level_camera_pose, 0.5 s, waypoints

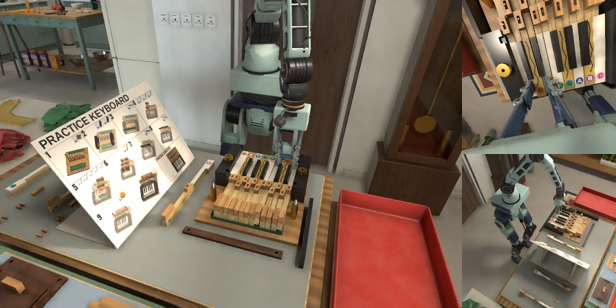R 174 504 761, 1 100 0, -95 1 32, 29. Base. Camera 579, 0 54 84, 100 0 0
R544626440501600500405501532029 B500500500

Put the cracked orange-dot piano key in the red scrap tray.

R543626440501600499405501530010 B499500500
